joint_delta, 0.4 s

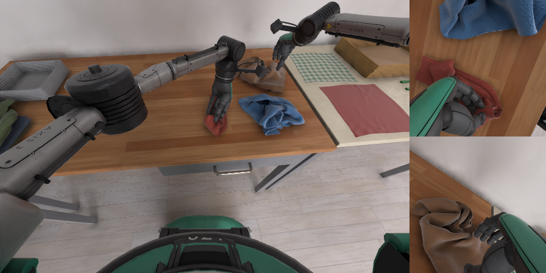R joints 107 38 -114 61 -99 40 -143, 730 -299 919, 8 -1 -100, 99 -8 9, 50, tips 15 15 125, 21 79 125, 4 79 125, -13 80 122, -28 82 110. L joints 86 -7 -85 43 80 -98 21, 487 -43 848, -67 37 -64, -57 30 77, 2, tips 15 -40 123, 22 -58 125, 4 -57 125, -13 -53 122, -27 -55 109. Torso joints 229. Base. Head 0 49. Camera 137 0 1266, 55 0 -84, 0 -100 0

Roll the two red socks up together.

R500500500500500500500501t500500500i500500500m500500500r500500500l500500500 L499501501500498503502498t502487495i499508497m500504498r500499500l500500500 B500500500 E499499
